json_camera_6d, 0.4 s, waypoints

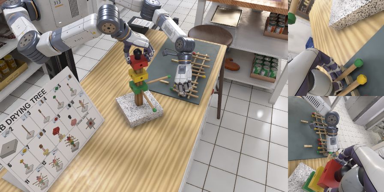R -26 -146 990, -1 71 71, 89 -32 33, 53, tips 15 12 124, 21 80 126, 4 79 125, -13 80 121, -28 75 109. L 192 -20 1233, 29 76 58, 39 -65 65, 7, tips 15 -35 125, 24 -57 126, 6 -57 125, -10 -40 66, -21 -39 60. Base. Camera 882, 1 -71 -70
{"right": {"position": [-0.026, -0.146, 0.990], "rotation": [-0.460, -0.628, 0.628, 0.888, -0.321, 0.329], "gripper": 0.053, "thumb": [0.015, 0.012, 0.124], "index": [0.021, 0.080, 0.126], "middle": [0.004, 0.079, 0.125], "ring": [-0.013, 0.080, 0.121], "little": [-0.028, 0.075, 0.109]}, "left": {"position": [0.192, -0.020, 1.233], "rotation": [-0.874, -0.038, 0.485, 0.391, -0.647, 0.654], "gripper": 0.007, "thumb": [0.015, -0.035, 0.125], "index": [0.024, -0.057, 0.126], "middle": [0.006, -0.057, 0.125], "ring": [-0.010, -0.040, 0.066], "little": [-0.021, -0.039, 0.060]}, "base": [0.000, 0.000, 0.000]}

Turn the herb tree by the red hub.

{"right": {"position": [-0.026, -0.146, 0.990], "rotation": [-0.460, -0.628, 0.628, 0.888, -0.321, 0.329], "gripper": 0.038, "thumb": [0.016, 0.047, 0.116], "index": [0.021, 0.059, 0.122], "middle": [0.004, 0.067, 0.122], "ring": [-0.013, 0.076, 0.121], "little": [-0.027, 0.075, 0.109]}, "left": {"position": [0.192, -0.020, 1.233], "rotation": [-0.874, -0.038, 0.485, 0.391, -0.648, 0.654], "gripper": 0.000, "thumb": [0.018, -0.061, 0.114], "index": [0.021, -0.045, 0.120], "middle": [0.005, -0.047, 0.119], "ring": [-0.010, -0.040, 0.062], "little": [-0.020, -0.039, 0.056]}, "base": [0.000, 0.000, 0.000]}
